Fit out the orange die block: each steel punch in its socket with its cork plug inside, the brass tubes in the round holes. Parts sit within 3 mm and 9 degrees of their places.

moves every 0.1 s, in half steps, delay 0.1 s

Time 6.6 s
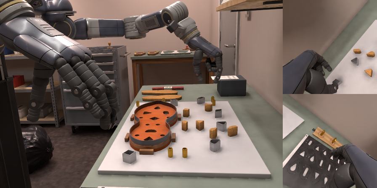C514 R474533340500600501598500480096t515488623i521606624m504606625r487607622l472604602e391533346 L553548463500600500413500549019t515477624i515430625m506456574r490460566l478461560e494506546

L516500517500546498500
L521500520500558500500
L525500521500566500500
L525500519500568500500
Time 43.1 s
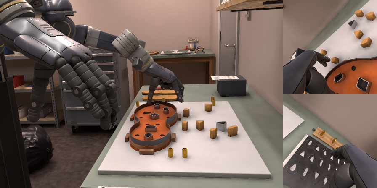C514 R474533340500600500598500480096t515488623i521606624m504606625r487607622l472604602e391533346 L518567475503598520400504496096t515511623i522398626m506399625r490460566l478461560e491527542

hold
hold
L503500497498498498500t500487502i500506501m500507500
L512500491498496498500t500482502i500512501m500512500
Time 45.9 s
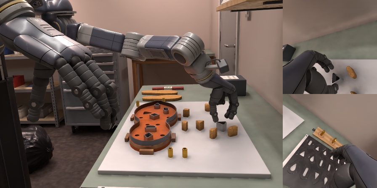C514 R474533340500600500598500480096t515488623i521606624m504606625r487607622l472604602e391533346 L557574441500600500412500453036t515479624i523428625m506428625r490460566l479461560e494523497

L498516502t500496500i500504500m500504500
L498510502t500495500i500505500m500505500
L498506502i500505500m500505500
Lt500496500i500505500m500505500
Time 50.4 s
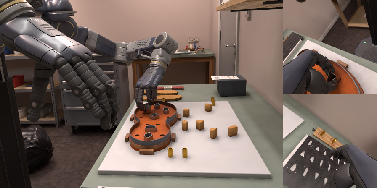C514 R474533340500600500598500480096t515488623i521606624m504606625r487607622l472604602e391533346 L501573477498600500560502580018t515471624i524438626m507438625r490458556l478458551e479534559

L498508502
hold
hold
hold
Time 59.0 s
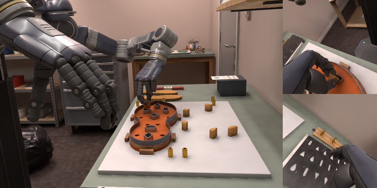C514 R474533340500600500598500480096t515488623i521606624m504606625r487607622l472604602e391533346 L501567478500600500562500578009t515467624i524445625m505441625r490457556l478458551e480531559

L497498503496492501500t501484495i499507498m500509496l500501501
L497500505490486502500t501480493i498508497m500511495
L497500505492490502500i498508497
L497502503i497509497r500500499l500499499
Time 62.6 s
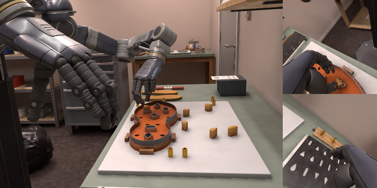C514 R474533340500600500598500480096t515488623i521606624m504606625r487607622l472604602e391533346 L499565473496600502557501582026t515473625i524433625m507433625r490459565l479461557e482530556

L498516500
L498516502l500500502
L498518502
L498520502
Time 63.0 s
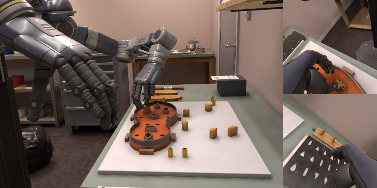C514 R474532340500600500598500480096t515488623i521606624m504606625r487607622l472604602e391533346 L499568473495600502557501582025t515473625i524433625m507433625r490459566l478461559e482532556

L498526500502500500500
L498526500t500499500
L498522502
L498526502t499499500
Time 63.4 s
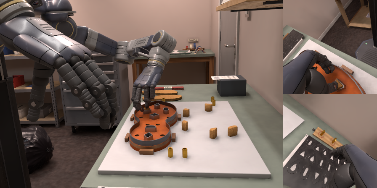C514 R474532340500600500598500480096t515488623i521606624m504606625r487607622l472604602e391533346 L499571473497600504556499583026t516474624i524433625m507433625r490459566l479461560e482532556

Lt499499500
Lt499498500
hold
hold
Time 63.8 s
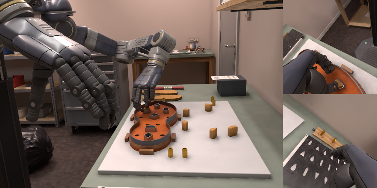C514 R474533340500600500598500480096t515488623i521606624m504606625r487607622l472604602e392533346 L499571473497600505556498583026t516474624i524433625m507433625r490459566l479461560e482532556

L497510503t498498501
L497496503
L497482503
L497474503e501488506
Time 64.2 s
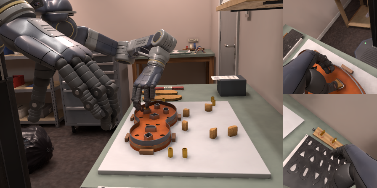C514 R474533340499600501598501480096t515488623i521606624m504606625r487607622l472604602e392533346 L499569473496600504557499582024t514472625i524433625m507433625r490459566l479461560e482532556

L497480503t501501500
hold
hold
hold
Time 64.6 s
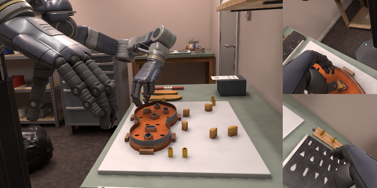C514 R474532340500600500598500480096t515488623i521606624m504606625r487607622l472604602e391533346 L499567473496600503557500582025t515473625i524433625m507433625r490459566l479461560e482530556

hold
hold
Lt500501500i500498501m500501500
Lt500509501i499489502m499508496
Lt500523502i497475502m498521478
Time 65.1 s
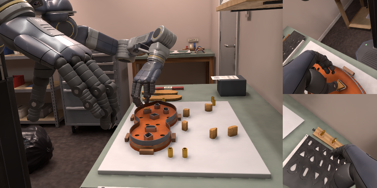C514 R474533340500600500598500480096t515488623i521606624m504606625r487607622l472604602e391533346 L499567473496600503557500582028t515475625i524430626m506435624r490459566l479461560e482531556

Lt500533499i495468499m499522461
Lt500530497i492473496m499514458
Lt500519496i493484496
Lm501501490
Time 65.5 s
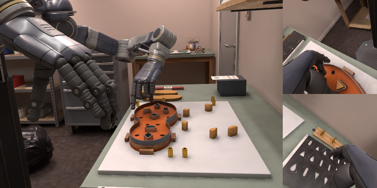C514 R474533340500600500598500480096t515488623i521606624m504606625r487607622l472604602e391533346 L499567473496600503557500582068t515509624i516396624m505456579r490459566l479461560e482531556

Lm501500495
hold
L502498502t500487502i499508502
L507498503t500483502i499512502
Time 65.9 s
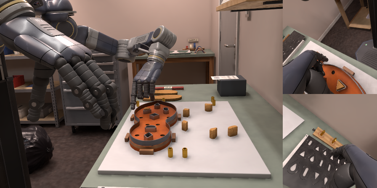C514 R474533340500600500598500480096t515488623i521606624m504606625r487607622l472604602e391533346 L499567473496600503557500582069t515510623i515396624m506456574r490459566l479461560e482530556

L515500503498498500500t500484501i500513501
L521500503498496498500t500489500i500512500
L528500504500496498500t500489500i500511500
L536498504500496498500t500486500i500512500
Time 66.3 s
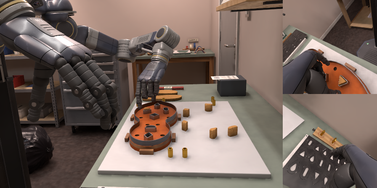C514 R474533340500600500598500480096t515488623i521606624m504606625r487607622l472604602e391533346 L504567473496600502555500584042t515492625i515412625m506456574r490459566l479461560e483530555

L542498505500496498500t500487500i500512500
L548500504500494498500t500490500i500511500e513486487
L554500504498494498500t500492500i500512500e515486484
L559500505497494497500t501496499i501507499r500500499l500500499e516486482
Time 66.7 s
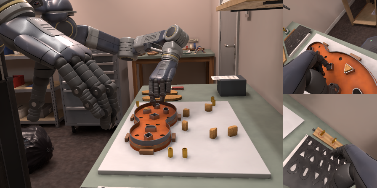C514 R474533340500600500598500480096t515488623i521606624m504606625r487607622l472604602e391533346 L517567474497600501551501586019t515477625i515428626m506456574r490459566l479461560e486528552

L558498503499494496500t500500499i500503500r500501500l501500500
L554498504500494498500t500496499i500505499
L548500506500494498500t501486497i502515497m500500498r500500498l500500498
L544502504499494496500t500499500i500502500m499500500r500499500l500500501
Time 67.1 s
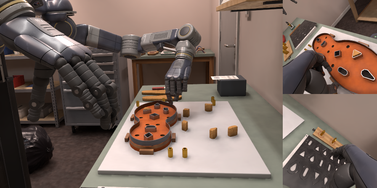C514 R474533340500600500598500480096t515488623i521606624m504606625r487607622l472604602e391533346 L528567475498600501547500588012t515472623i516435624m506456574r490460566l479461559e489525548

L538504504499494496500t501490498i501510498m500500498r500499498l500500499
L531508503t499507502i498492502m500500501r500500501l500500501
L521512503500498498500i499494501m500500501
L511516502l500500501
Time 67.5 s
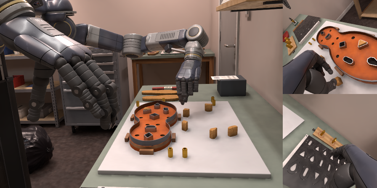C514 R474533340500600500598500480096t515488623i521606624m504606625r487607622l472604602e391533346 L535569475500600500545500589011t515472624i515435625m506456573r490460565l479461559e491525544

L502516502500498500500
L498512502
L498508502
hold
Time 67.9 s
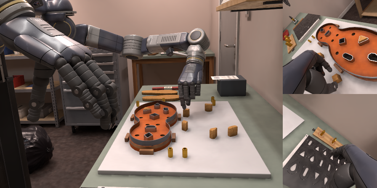C514 R474533340500600500598500480096t515488623i521606624m504606625r487607622l472604602e391533346 L536572475500600500544500590016t515475625i515432625m506456574r490460566l479461560e491526543

hold
hold
L498506500e500496500
L498514502
L498516502
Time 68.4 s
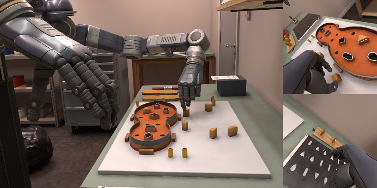C514 R474533340500600500598500480096t515488623i521606624m504606625r487607622l472604602e391533346 L536573475500600500544500590016t515475625i515432625m506456574r490460566l479461560e491526543

L497512503t501494500i500504500
L497508503i500505500
L498504502t500494500
Lt500495500i500505500
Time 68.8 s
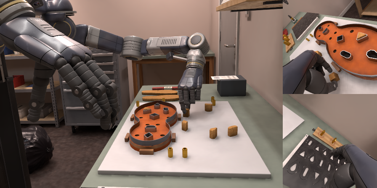C514 R474533340500600500598500480096t515488623i521606624m504606625r487607622l472604602e391533346 L536576475500600500544500590009t515470625i515435625m506456574r490460566l479461560e491527543

Lt499495500i500505500
Lt500495500i500505500
Lt500496499i500504499
L498498500t501492497i501508497m500500498r500500498l500500498
